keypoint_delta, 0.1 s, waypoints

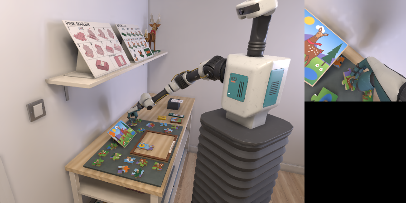R -144 680 1338, 0 100 0, -96 0 26, 4, tips 15 36 124, 24 55 125, 7 56 126, -10 41 60, -21 40 54. Base. Camera 742, 0 36 93, 100 -1 0

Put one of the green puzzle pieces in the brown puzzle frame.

R507486488495500499504500499t500506498i499498499m500498500r500500500l500500500 B500500500
